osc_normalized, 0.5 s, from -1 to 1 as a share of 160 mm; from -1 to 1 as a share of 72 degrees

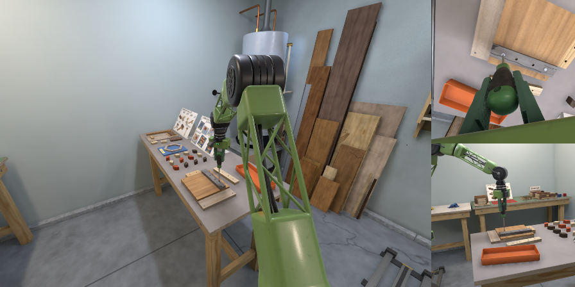R 884 -6 204, 0 0 -100, 55 84 0, 32. Base. Camera 31 178 670, 91 -17 -38, -19 -98 0

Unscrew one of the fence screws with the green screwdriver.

[0.003, 0.000, 0.002, 0.000, 0.002, 0.225, 0.55, 0.000, 0.000, 0.000]
